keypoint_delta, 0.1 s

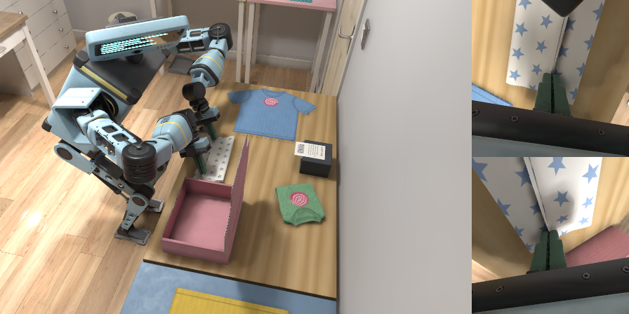R -88 1013 919, 34 84 -42, 90 -43 -13, 2. L -54 1015 1111, 39 87 -31, -88 44 14, 1. Base. Camera 1813, 3 71 70, 100 -4 0

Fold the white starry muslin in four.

R500499500505498499497502500 L500499500496501501504497499 B500500500
